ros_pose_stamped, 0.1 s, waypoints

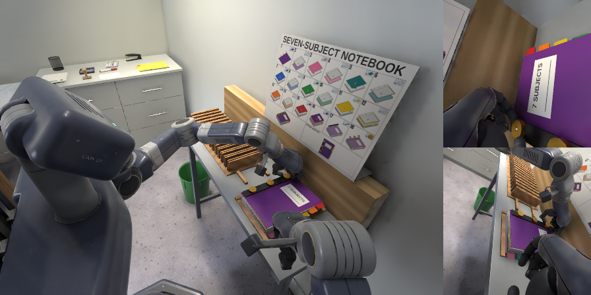R 369 -148 115, 0 0 -100, 46 89 0, 19, tips 17 24 106, 17 70 108, 6 44 74, -10 41 66, -21 39 60. L 598 72 45, 24 25 -94, -71 70 0, 13, tips 17 -26 106, 18 -63 108, 6 -43 74, -10 -40 66, -21 -39 59. Base. Camera 133 -320 594, 37 71 -60, 88 -47 -1
right_pose: {position: {x: 0.3686, y: -0.1477, z: 0.1147}, orientation: {x: 0.237, y: 0.972, z: -0.001, w: 0.002}}
right_gripper: {position: 0.0186}
right_thumb: {thumb_x: 0.0172, thumb_y: 0.0236, thumb_z: 0.1065}
right_index: {index_x: 0.0173, index_y: 0.0704, index_z: 0.1077}
right_middle: {middle_x: 0.0063, middle_y: 0.0438, middle_z: 0.0739}
right_ring: {ring_x: -0.0098, ring_y: 0.0406, ring_z: 0.0659}
right_little: {little_x: -0.0212, little_y: 0.0387, little_z: 0.0597}
left_pose: {position: {x: 0.5981, y: 0.0720, z: 0.0450}, orientation: {x: -0.382, y: 0.908, z: 0.068, w: 0.161}}
left_gripper: {position: 0.0128}
left_thumb: {thumb_x: 0.0168, thumb_y: -0.0256, thumb_z: 0.1062}
left_index: {index_x: 0.0176, index_y: -0.0634, index_z: 0.1081}
left_middle: {middle_x: 0.0058, middle_y: -0.0433, middle_z: 0.0738}
left_ring: {ring_x: -0.0096, ring_y: -0.0400, ring_z: 0.0658}
left_little: {little_x: -0.0213, little_y: -0.0391, little_z: 0.0594}
base: {forward: 0.0000, left: 0.0000, turn_left: 0.000}

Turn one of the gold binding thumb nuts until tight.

right_pose: {position: {x: 0.3682, y: -0.1472, z: 0.1148}, orientation: {x: 0.237, y: 0.972, z: -0.001, w: 0.002}}
right_gripper: {position: 0.0184}
right_thumb: {thumb_x: 0.0172, thumb_y: 0.0237, thumb_z: 0.1064}
right_index: {index_x: 0.0172, index_y: 0.0705, index_z: 0.1076}
right_middle: {middle_x: 0.0063, middle_y: 0.0438, middle_z: 0.0740}
right_little: {little_x: -0.0209, little_y: 0.0386, little_z: 0.0597}
left_pose: {position: {x: 0.5981, y: 0.0720, z: 0.0450}, orientation: {x: -0.256, y: 0.951, z: 0.046, w: 0.169}}
left_gripper: {position: 0.0000}
left_thumb: {thumb_x: 0.0178, thumb_y: -0.0386, thumb_z: 0.1022}
left_index: {index_x: 0.0196, index_y: -0.0534, index_z: 0.1021}
left_middle: {middle_x: 0.0068, middle_y: -0.0433, middle_z: 0.0708}
left_ring: {ring_x: -0.0096, ring_y: -0.0400, ring_z: 0.0628}
left_little: {little_x: -0.0214, little_y: -0.0391, little_z: 0.0573}
base: {forward: -0.0003, left: 0.0000, turn_left: 0.000}
